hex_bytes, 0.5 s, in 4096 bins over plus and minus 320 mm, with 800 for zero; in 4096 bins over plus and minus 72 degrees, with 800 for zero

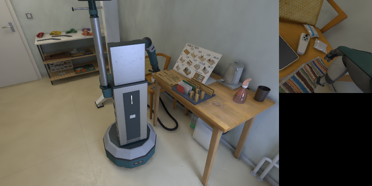R 219 916 1658, 0 100 0, 61 0 79, 70, tips 15 5 124, 21 89 125, 4 90 125. Base. Camera 1475, -1 56 83, 100 2 0

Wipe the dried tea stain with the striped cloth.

7A07F88758047FD828468800800800800800800800800800800800800
